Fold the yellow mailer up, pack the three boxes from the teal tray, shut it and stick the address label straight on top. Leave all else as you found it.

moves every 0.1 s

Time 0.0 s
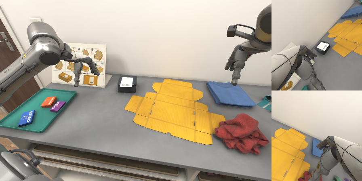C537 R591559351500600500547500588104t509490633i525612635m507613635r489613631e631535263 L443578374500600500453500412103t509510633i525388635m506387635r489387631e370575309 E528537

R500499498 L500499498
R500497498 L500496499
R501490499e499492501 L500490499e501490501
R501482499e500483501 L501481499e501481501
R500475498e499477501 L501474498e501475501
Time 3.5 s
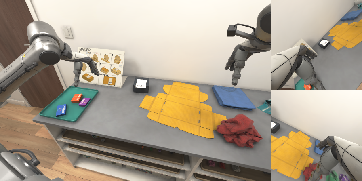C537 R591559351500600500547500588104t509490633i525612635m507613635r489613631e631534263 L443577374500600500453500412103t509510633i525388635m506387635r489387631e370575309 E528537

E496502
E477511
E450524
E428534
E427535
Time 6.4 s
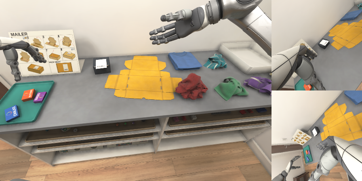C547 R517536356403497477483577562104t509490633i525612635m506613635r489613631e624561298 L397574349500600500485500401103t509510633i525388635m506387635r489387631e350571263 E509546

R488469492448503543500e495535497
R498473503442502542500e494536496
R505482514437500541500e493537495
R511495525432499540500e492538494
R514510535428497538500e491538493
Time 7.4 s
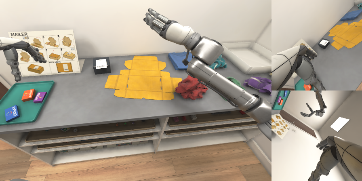C547 R525548390464492593417457464104t509490633i525612635m506613635r489613631e618592292 L397574349500600500485500401103t509510633i525388635m506387635r489387631e350571263 E509546

R507550524451514511500
R510543517458516507500
R513538512463517504500e489502508
R514535506466518502500
R515533499468518502500
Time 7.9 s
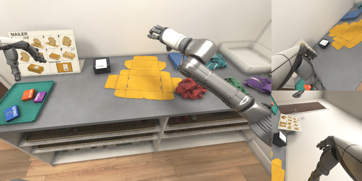C547 R531574400486557581424441528104t509490633i525612635m506613635r489613631e613594294 L397573349500600500485500401103t509510633i525388635m506387635r489387631e350571263 E509546

R516530494470519502500
R516527490472518501500e491497508
R516524487475518500500e490497508
R515521484477517499500e490497508
R514518483479516498500e491497508
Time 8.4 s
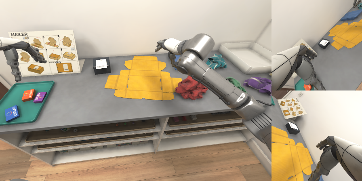C547 R540590394504589546443464574104t509490633i525612635m506613635r489613631e609594297 L397574349500600500485500401103t509510633i525388635m506387635r489387631e350571263 E509546

R513515482481515498500e492497508
R512511482484514498500e493497507
R511508483486512498500e494497506
R510506485488510497500
R508505486490509497500
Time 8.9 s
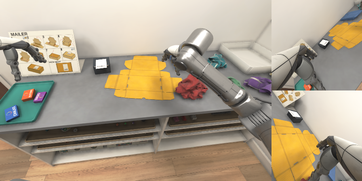C547 R547597384514597517462489592104t509490633i525612635m506613635r489613631e607592300 L397573349500600500485500401103t509510633i525388635m506387635r489387631e350571263 E509546

R507503488493508498500
R505502491495506499500
R504500494496503499500
R502499496498501499500
R501499498
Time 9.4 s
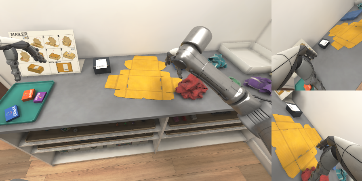C547 R549598380517598507470498595104t509490633i525612635m506613635r489613631e606591301 L397573349500600500485500401103t509510633i525388635m506387635r489387631e350571263 E509546

hold
hold
R501499499
hold
hold
R502498498
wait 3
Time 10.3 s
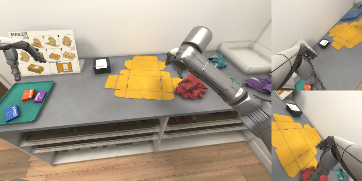C547 R550598380518598507470498595104t509490633i525612635m506613635r489613631e607591301 L397573349500600500485500401103t509510633i525388635m506387635r489387631e350571263 E509546

R501503499t500502500i500499500m500499500r500499500 L516508510500500499500t500499500i500501500m500501500r500501500
R501507498t500507502i500496501m500498500r500497500 L531517522500499498500r500502500
R502510499t500502500i500498500m500497500 L538521528500499498500t500495501i500503501m500502500
R502510499t500501500i500498500m500499500r500499500 L538520528501499498500t500499500i500501500e512504534
R502509499t499500500r500498500 L538520527501499497500r500501500
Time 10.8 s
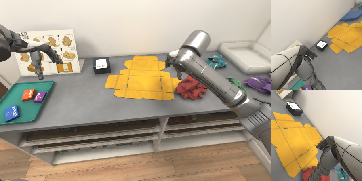C547 R550602380518598507470498595100t509494634i525609635m506610635r489611631e607593299 L411582359502600499486499401100t509507634i525390636m506389635r489389631e353569273 E509546

R501508499t500506501i500496501m500498500r500497500 L539521527t500501500i500501500m500502500
R501508499t500502500i500499500m500497500 L539521527501500497500r500501500
R502509499t500505501i500496501m500498500r500497500 L539521528501499497500t500498500i500501500r500502500
R502509499t500497499i500500499m500499500r500499500 L538521527501499497500m500501500
R502509498t500501499i500498500m500496500r500498500 L539521527i500501500m500501500
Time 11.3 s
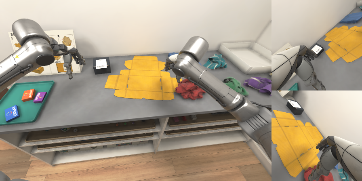C547 R550607380518598507470498595093t510498635i525605636m506608635r489607631e607596297 L430593374507600498487499401098t509506634i525392635m506391635r489391631e364579293 E509546

R501508498t500506501i500497501m500497501r500498500 L539521527501499498500t500497501i500502501m500502500r500501500
R501508499t500499500i500499500m500499500 L539520528502499497500t500499500i500502500r500502500
R501509499t500500499i500499500m500498500r500498500 L538520528502499497500t500496501i500502500
R501509499t500505500i500499500r500497500 L538521527501499498500t500500499i500499499m500501500
R502509499t500498500i500501500m500499500r500498500 L539521527501499498500t500499500i500499500r500501500
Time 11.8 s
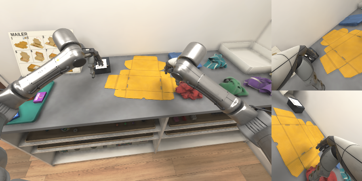C547 R551612380518598507470498595088t510500634i525603636m506604635r489604631e607599295 L450605389511599499489500401093t510503634i525394636m506393635r489393631e381589308 E509546

R502509499t500499500i500498500m500497500r500497500 L539521527501499497500t500494501i500503501m500503500r500502500
R502509499t500501499i500498499m500496500 L539521527t500499500i500502500m500501500
R501508499t500501499m500495500r500497500 L538521527501499498500t500494500i500504500m500502500
R501509499t500502500i500497500 L538521528501499498500t500503499i500498499r500501500
R501509498t500505501i500497501m500498500r500497500 L538521528501499497500t500502500i500499500r500501500
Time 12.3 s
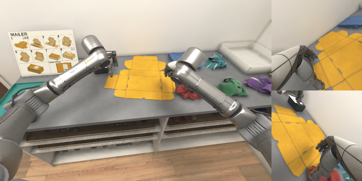C547 R551617380518598507470498595083t510501634i525601635m506599635r489600631e607601293 L467615402514599499490500401086t511499634i525397636m506395635r489395631e400595318 E509546

R501509499t501517501i500490501m500495500r500498500 L538521527i500501500m500501500r500501500
R501508499t500501500i500498500m500497500r500497500 L538521527502499498500t500499500i500502500m500502500r500502500
R501508499t500499499i500499499 L538521527502499498500t500497500i500501500m500501500
R501509499t499499499i500501499m500497499r500498500 L538521527501499497500t500490501i500504501m500503500r500502500
R501509499t500497500i500501500m500499500 L538520527501499497500t500500499i500502500m500501500
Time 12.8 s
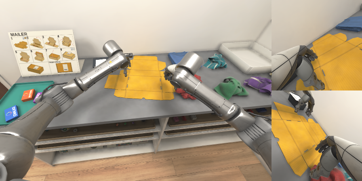C547 R551622380518598507470498595072t511507634i525595635m506595635r489596631e607604291 L489627418518598498491500400084t511498634i525397636m506397635r489397631e421597326 E509546

R501508499t500501500i500499500r500499500 L535519526t500496500i500503500m500502500
R500505499500501500500 L522512516502499499500t500490500i500507500m500504500
Rt500501500i500499500 L509504505t500503500i500499500m500499500
R499498498 L500499499m500499500
Lm500498500
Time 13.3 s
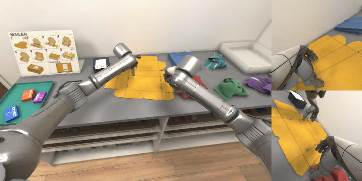C547 R551625380518598507471498596072t511507634i525595636m506595635r489596631e606605290 L499633426520598500492501400081t511497634i525400636m506399635r489398631e434596329 E509546

hold
hold
R500500500
R499499500 L500498498
hold
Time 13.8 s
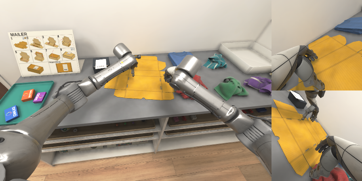C547 R551625380518598507471498596072t511507634i525595636m506595635r489595631e606605291 L499633426520598500492502400084t510500634i525399636m506399635r489398631e433596328 E509546

hold
hold
R504515499 L500511499
R509531500 L500522500
R511538500 L500524500
